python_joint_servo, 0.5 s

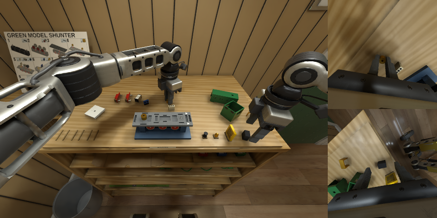R joints 99 72 -100 123 91 -88 -19, 356 -291 62, 0 0 -100, -94 35 0, 67. L joints 87 -3 -91 47 88 -87 -10, 545 -21 27, 0 0 -100, -86 -50 0, 18. Torso joints 396. Base. Head 0 45. Camera 122 0 391, 71 0 -71, 0 -100 0
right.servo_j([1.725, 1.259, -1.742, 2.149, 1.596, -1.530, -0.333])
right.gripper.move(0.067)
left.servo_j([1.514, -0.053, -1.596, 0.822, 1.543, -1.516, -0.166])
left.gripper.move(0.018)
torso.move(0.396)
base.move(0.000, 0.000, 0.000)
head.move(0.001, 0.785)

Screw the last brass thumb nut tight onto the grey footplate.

left.servo_j([1.613, 0.027, -1.581, 1.093, 1.609, -1.583, 0.651])
left.gripper.move(0.009)
